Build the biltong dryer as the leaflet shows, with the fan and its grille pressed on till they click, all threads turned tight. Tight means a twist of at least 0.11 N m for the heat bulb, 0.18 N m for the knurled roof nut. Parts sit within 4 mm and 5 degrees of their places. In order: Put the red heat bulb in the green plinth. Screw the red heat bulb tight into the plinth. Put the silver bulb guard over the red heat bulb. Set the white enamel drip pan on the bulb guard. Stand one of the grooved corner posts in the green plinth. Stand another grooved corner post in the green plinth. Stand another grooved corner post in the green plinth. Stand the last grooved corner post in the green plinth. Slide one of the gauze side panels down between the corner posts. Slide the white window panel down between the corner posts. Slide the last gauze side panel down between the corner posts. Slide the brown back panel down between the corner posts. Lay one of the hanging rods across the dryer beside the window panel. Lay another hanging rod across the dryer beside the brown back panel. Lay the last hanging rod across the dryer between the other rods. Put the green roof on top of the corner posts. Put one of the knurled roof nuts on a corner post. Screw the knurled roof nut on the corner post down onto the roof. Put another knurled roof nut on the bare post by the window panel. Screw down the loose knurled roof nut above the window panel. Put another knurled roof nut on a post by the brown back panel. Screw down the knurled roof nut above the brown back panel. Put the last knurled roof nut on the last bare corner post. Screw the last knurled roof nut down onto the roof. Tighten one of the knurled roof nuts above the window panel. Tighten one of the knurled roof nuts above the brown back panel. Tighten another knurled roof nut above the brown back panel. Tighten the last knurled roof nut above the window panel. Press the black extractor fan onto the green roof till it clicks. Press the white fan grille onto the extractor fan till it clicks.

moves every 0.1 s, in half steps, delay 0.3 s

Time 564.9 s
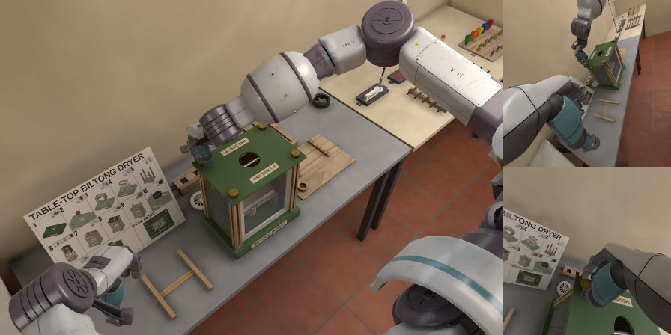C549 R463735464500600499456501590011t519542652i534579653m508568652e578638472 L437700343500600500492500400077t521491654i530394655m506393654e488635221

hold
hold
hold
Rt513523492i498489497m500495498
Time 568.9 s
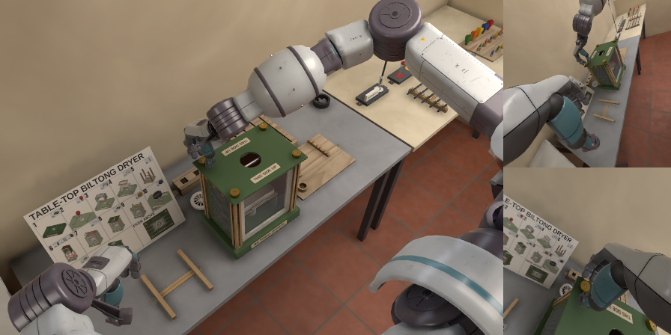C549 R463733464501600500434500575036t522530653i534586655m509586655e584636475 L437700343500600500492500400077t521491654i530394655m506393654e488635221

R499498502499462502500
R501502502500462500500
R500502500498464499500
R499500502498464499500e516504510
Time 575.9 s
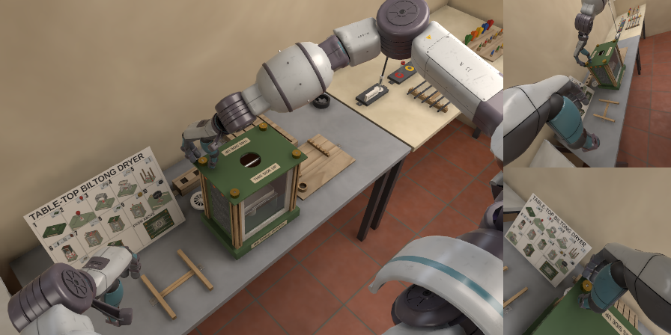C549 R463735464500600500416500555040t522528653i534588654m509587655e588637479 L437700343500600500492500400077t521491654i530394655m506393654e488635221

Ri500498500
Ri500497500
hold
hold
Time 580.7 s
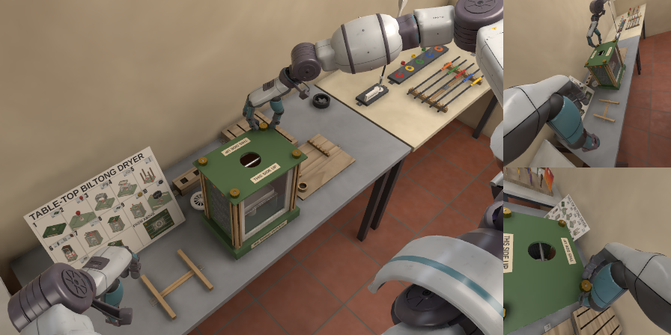C549 R508735502500600500400500507031t522532653i534583654m509582655e642643496 L437700343500600500492500400077t521491654i530394655m506393654e488635221

Rt500503500i500495500m500494499
Rt500504500i499500500m500499500
Rt500504500i500501500m500501500
Rt500504499i500496499m500497499
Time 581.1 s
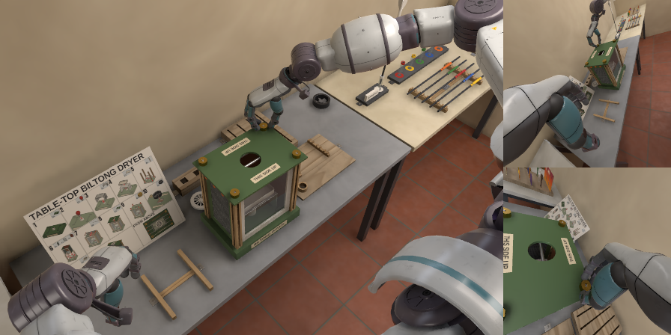C549 R508734502500600500400500507021t521535653i534578655m509576655e642643496 L437700343500600500492500400077t521491654i530394655m506393654e488635221

Rt501514496i499489497m500491496
Rt503523492i498484495m499486494
Rt503526491i497485495m499486494
R500502500t503526491i497485495m499486494
Ri497485495
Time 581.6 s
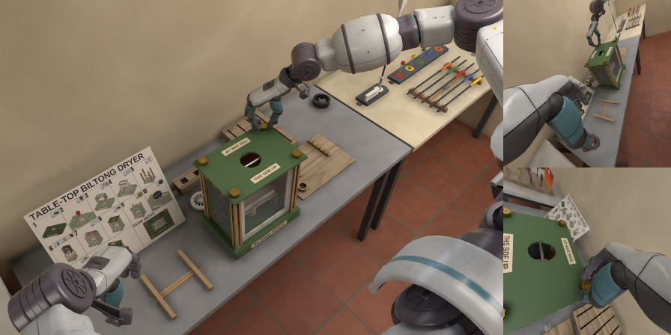C549 R508735502500600500400500507016t521539653i534577655m509574654e642643496 L437700343500600500492500400077t521491654i530394655m506393654e488635221

R502504501
R502506501500508500500e498490499
R500504500500518500500e495478497
R501504498500526500500
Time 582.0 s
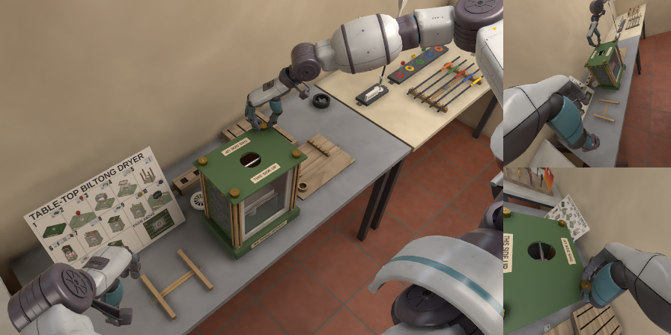C549 R508735503500600500400500507015t521539653i534576654m508572654e642643496 L437700343500600500492500400077t521491654i530394655m506393654e488635221

R501504498500530500500
R500504500500530500500
R500504500500530500500e490488497
R500504500501532498500
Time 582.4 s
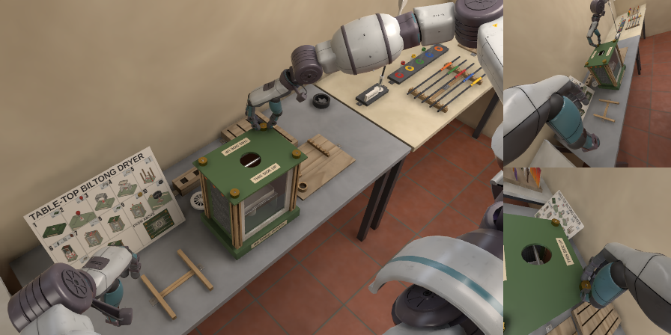C549 R508735502500600500402500520015t521539653i534575654m508572654e641640495 L437700343500600500492500400077t521491654i530394655m506393654e488635221

R500504500501532498500
R500504500500530500500
R500504500500530500500t505527490
R500504500500530500500
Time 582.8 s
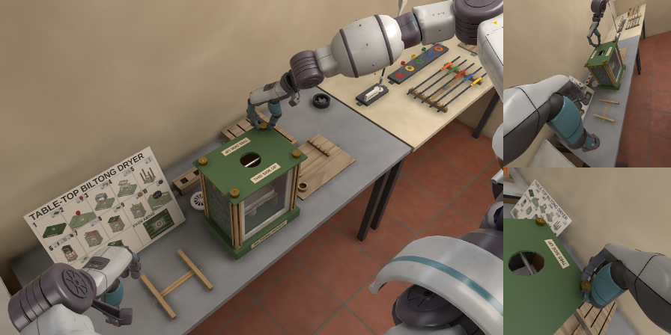C549 R508735502500600500408500540015t520539653i534575654m509573654e640637495 L437700343500600500492500400077t521491654i530394655m506393654e488635221

R498504499501532498500e482498499
R499504498501532498500
R498504499501530498500
R498504499500530500500
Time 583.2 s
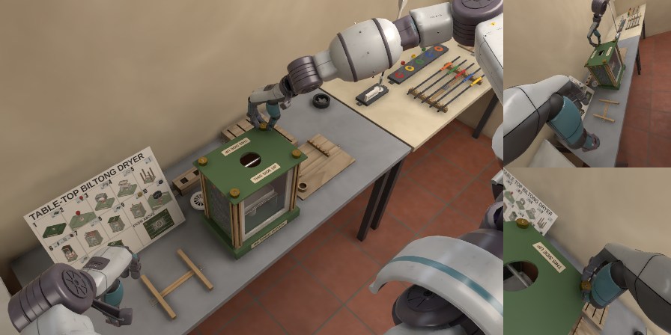C549 R508735502499600500418500558015t520539652i534575654m509573654e638639495 L437700343500600500492500400077t521491654i530394655m506393654e488635221

R500504500500530500500t508527491
R500504500501532498500e474498495
R498504499501532498500
R498504499501532498500t510527490
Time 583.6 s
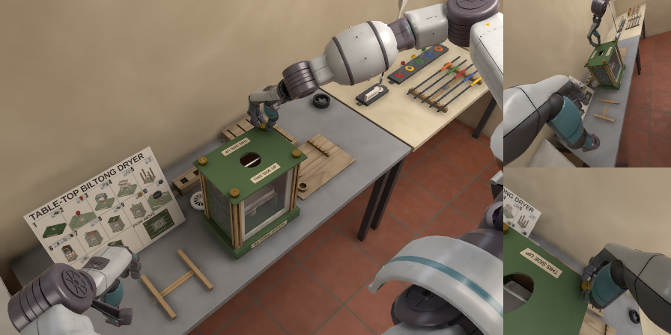C549 R508735502499600500432500573015t517539652i534574654m509573654e635639495 L437700343500600500492500400077t521491654i530394655m506393654e488635221

R499504498501530498500
R498502499500524500500
R500502500500514500500
Rt512528491m499485493
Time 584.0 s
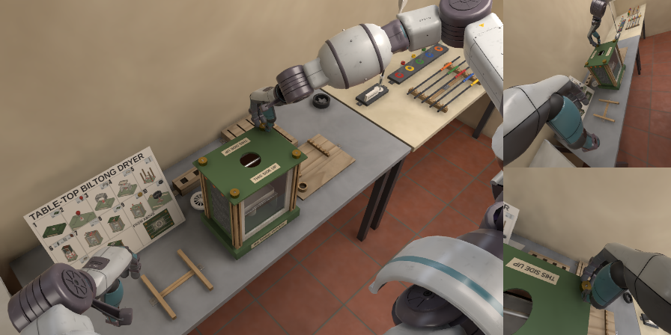C549 R508735502500600500449500586015t517539652i534574654m509573654e630639494 L437700342500600500492500400077t521491654i530394655m506393654e488635221

hold
R498502499
Rt509521494i498490497m499489495
Rt503507498i499497499m500496498
Rt500499500i500501500m500501500
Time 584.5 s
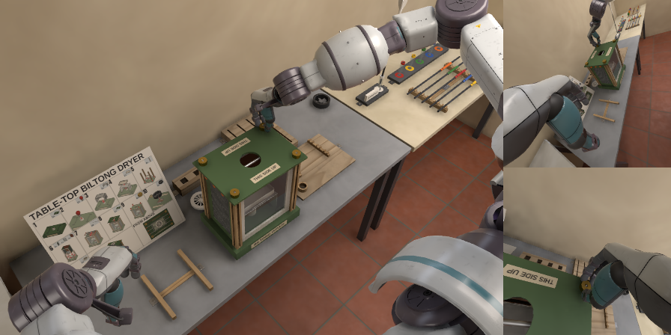C549 R508735502499600500456500590014t517539652i534574654m509573654e628639494 L437700343500600500492500400077t521491654i530394655m506393654e488635221

hold
Rt501499500m500501500
Ri500501500m500501500
Rt501498500i500503500m500503500
Rt502494500i500508500m500509500
Rt503490500i499512500m500513499
Rt504491501i499512500m500510500
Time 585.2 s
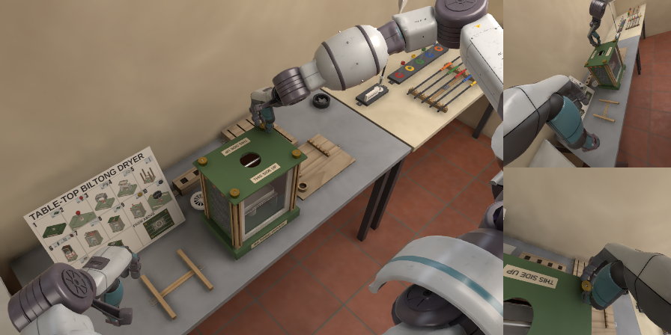C549 R508735502500600500456500590019t517536652i534576654m509575655e628639494 L437700343500600500492500400077t521491654i530394655m506393654e488635221

Rt503496500i499507500m500504500
Rt502499501i500500501m500499501
hold
R500498500t500502500i501498500
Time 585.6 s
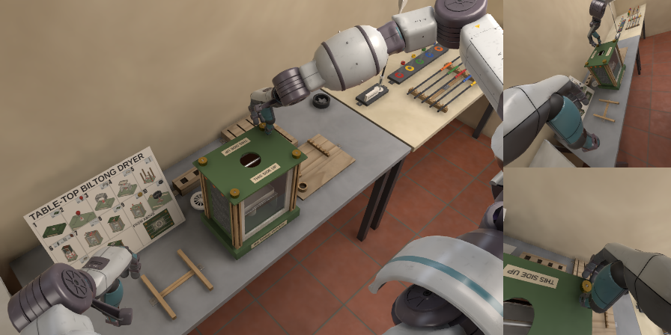C549 R508735502500600500456500590039t520528653i533587654m509587654e628639494 L437700343500600500492500400077t521491654i530394655m506393654e488635221

R500494500t500507499i500497499m500497499e498490499
R500490500t501516497i499493498m500493498
R500488500t500501500i500499500m501500500
Rt500496501i500502501
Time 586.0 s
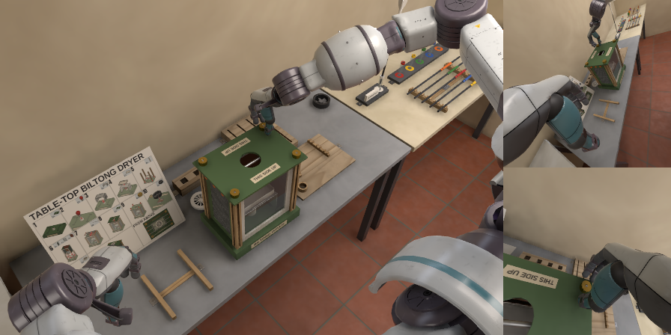C549 R508735502500600500456500590039t521527653i534587655m509587655e628639494 L437700343500600500492500400077t521491654i530394655m506393654e488635221

Rm500504501
hold
hold
R500500500
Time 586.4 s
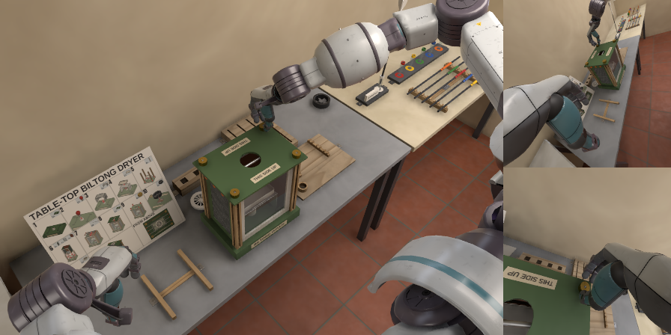C549 R508733502500600500456500590031t522533653i533585654m509584654e628637494 L437700343500600500492500400077t521491654i530394655m506393654e489635221

R500500500500498500500
R500500500500492500500
R500500500500484500500
R502500501500476500500
R501502502500470500500
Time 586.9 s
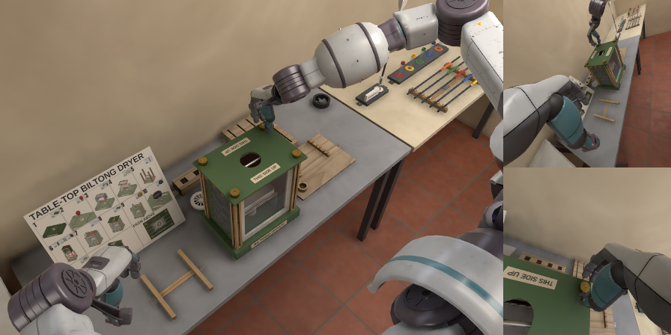C549 R508733502500600500456500590036t521530653i533586655m509586655e628638494 L437700343500600500492500400077t521491654i530394655m506393654e488635221

R501502502500466500500e528498503
R502502501499464502500
R500498500499464502500
R502502501498464499500
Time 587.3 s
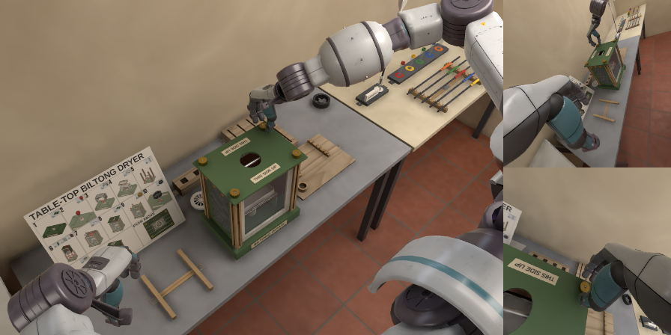C549 R508733502500600500443500582036t521530653i533586655m509586655e632638494 L437700343500600500492500400077t521491654i530394655m506393654e488635221

R499500502498462499500e518494501
R501500502498462499500
R501500502498464501500
R502502501498464501500
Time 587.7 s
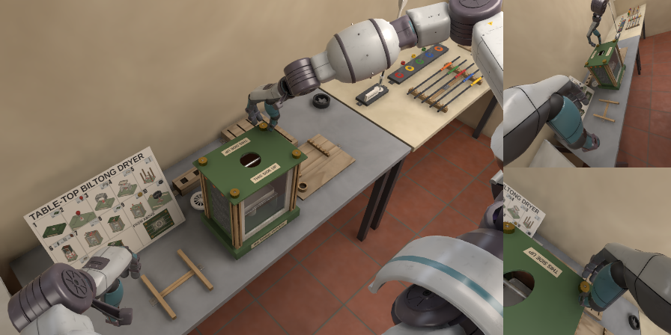C549 R508733502500600500424500565036t521530653i533586655m509586655e637638495 L437700343500600500492500400077t521491654i530394655m506393654e488635221

R500502500498464501500e508498500
R500500500500462500500
R500500500500462500500
R502502501498466499500
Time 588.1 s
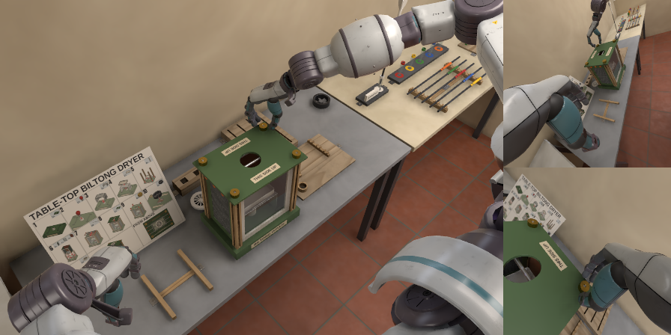C549 R508733502500600500410500543036t521530653i533586655m509586655e640637495 L437700343500600500492500400077t521491654i530394655m506393654e488635221

R501500502498470501500
R499502502499478502500
R500510500500486500500e498510501
R500508500
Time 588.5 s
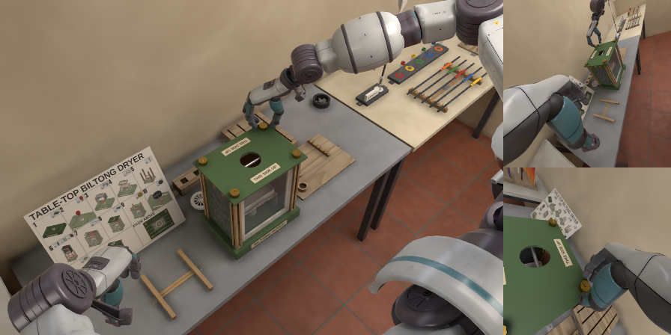C549 R508733502500600500402500518036t521530653i533586655m509586655e641638495 L437700343500600500492500400077t521491654i530394655m506393654e488635221

R500504500
R500500500
hold
hold
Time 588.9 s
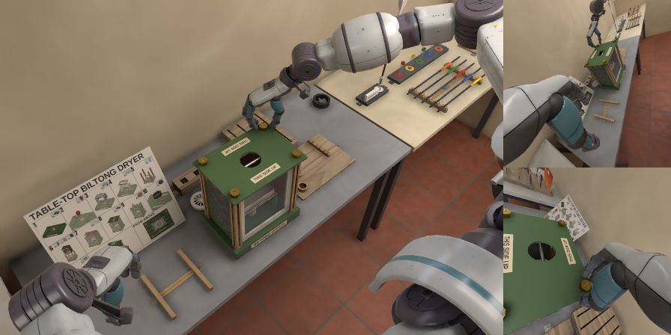C549 R508734503500600500400500507036t521530653i533586655m509586655e641641496 L437700343500600500492500400077t521491654i530394655m506393654e488635221

Rt500503500i500497500m500498500
Rt500506500i500494500m500495500
Rt500506500i500494500m500495500
Rt500505500i500494500m500495500
Rt500504500i500494500m500495500
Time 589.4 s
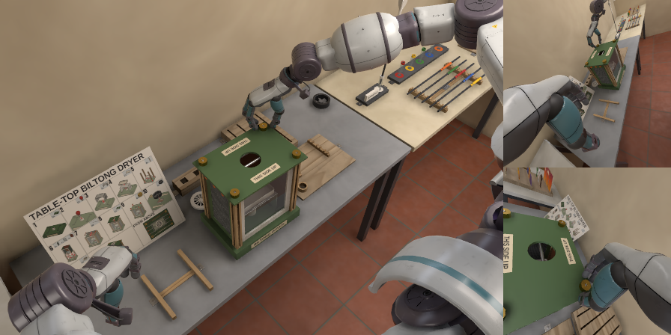C549 R508734503500600500400500507035t521531653i533586655m509586655e641641496 L437700343500600500492500400077t521491654i530394655m506393654e488635221

Rt500504500i500494500m500495500
Rt500504500i500499499m500495500
Rt500499500m500495500
Rt500505499i500494499m500498499
